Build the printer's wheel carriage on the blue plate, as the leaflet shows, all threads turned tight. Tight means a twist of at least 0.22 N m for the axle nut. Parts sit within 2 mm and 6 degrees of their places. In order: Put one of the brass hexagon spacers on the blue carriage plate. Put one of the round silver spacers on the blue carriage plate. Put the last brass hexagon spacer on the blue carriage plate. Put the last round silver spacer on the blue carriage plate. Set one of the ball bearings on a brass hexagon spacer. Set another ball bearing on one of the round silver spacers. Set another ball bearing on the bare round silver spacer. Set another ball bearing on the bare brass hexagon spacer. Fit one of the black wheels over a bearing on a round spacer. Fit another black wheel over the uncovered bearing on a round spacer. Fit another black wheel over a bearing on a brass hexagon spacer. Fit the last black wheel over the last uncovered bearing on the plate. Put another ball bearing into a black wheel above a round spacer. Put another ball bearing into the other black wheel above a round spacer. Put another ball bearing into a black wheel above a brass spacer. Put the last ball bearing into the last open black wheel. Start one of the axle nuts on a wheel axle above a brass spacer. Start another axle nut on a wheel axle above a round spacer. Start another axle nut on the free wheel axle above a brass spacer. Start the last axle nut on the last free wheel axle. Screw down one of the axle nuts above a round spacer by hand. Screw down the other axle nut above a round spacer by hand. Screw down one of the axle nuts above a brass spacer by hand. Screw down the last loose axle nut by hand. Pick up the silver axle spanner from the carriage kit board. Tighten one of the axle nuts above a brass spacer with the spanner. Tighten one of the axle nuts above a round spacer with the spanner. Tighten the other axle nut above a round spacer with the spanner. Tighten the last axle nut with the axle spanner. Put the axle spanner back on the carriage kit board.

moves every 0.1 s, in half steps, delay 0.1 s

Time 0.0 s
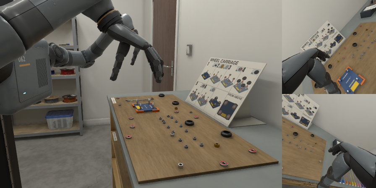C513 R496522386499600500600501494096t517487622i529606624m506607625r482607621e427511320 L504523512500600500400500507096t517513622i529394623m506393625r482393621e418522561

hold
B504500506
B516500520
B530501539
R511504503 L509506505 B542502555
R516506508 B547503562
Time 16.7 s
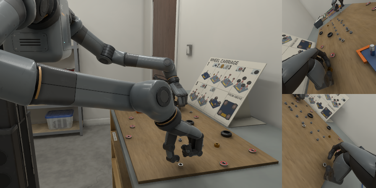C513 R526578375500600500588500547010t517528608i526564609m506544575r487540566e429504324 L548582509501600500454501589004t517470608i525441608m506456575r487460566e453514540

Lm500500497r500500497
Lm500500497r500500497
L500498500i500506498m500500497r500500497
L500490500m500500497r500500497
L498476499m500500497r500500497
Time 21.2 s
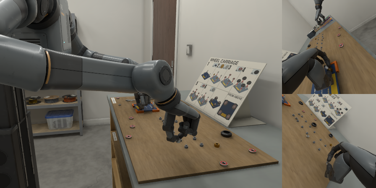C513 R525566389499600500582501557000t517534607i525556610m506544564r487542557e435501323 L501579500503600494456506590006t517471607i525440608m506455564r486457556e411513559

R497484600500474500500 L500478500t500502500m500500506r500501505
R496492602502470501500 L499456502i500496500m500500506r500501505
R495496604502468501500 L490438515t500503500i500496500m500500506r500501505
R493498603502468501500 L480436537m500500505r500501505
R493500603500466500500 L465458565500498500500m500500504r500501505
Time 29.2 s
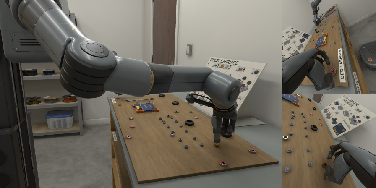C513 R563578406499600499552501585010t517528608i526565609m506544575r487540567e474511347 L466576564501600500438500578015t517475607i526433609m506456574r487459566e378487564

R502524501
R500522500t500503500i500497500
R498516499t500505500i500495500
R498510499i500495500
R500504500i500494500
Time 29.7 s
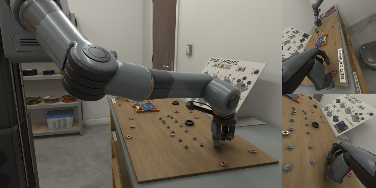C513 R563584406499600499552501586005t517531608i525561609m506544575r487540567e474513349 L466576564501600500438500578015t517475607i526433609m506456574r487459566e378487564

R500502500i500494500
Rt500498500i500499499
Rt501501498i500498497m500500499r500500498
Rt501504497i500497496m500500497r500500497
Ri500496498
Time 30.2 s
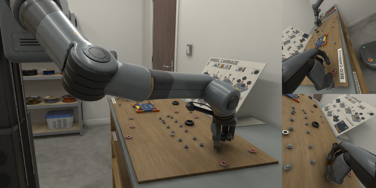C513 R563584406499600499552501586003t518531607i525558608m506544574r487540565e474514350 L466576564501600500438500578015t517475607i526433609m506456574r487459566e378487564

Rt501506498i500494498m500500497r500500497
Rm500500497r500500497
R500498500m500500497
R500488500m500500497r500500497
R499476502m500500497
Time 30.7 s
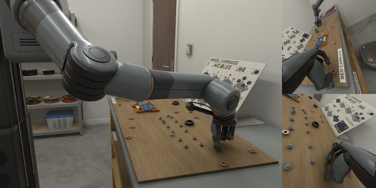C513 R563583406499600499552501586003t517532607i525557609m506544569r487540561e474513349 L466576564501600500438500578015t517475607i526433609m506456574r487459566e378487564

R497456505e500480482
R493438514m500500497r500501497
R481430535
R468438556
R459450573502502501500m500501498r500501499
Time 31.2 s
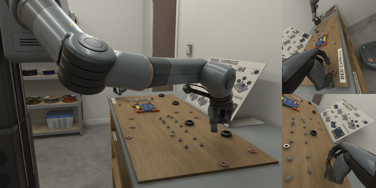C513 R560570412499600499552501585003t517532607i525557609m506544565r487541557e474509345 L466576564501600500438500578015t517475607i526433609m506456574r487459566e378487564

R454468582
R450484589500502500500
R450494589500504500500
R450498589
R450500589500502500500
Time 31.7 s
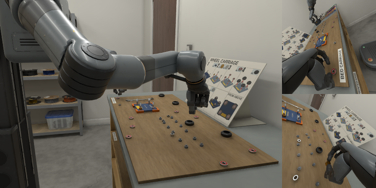C513 R545564436499600499555501584003t517532607i525557609m506545564r487542557e474514349 L466576564501600500438500578015t517475607i526433609m506456574r487459566e378487564

R450500591500502500500
R450500589500504500500
R450500589500504500500
R450500589500504500500
R450500589
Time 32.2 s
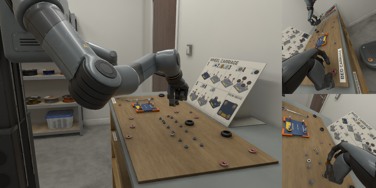C513 R532563460499600499557501582003t517532607i525557609m506545564r487542557e475522362 L466576564501600500438500578015t517475607i526433609m506456574r487459566e378487564

R450500589500504500500
R449500588
R449500588500504500500
R450502589
R450500591502502501500
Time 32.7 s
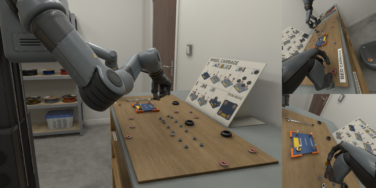C513 R518563484500600498560501580003t517532607i525557609m506545564r487542557e475528380 L466576564501600500438500578015t517475607i526433609m506456574r487459566e378487564

R450500589500502500500
R451500587501504498500
R450502589
R450506586500502500500e495496574
R453508579
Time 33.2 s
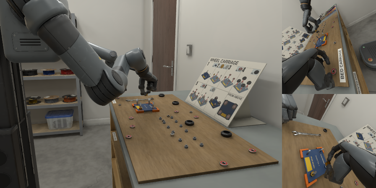C513 R505564505500600499562501579003t517532607i525557609m506545564r487542557e474530397 L466576564501600500438500578015t517475607i526433609m506456574r487459566e378487564

R463512566
R477518544503502499500
R486520522
R494514508
hold
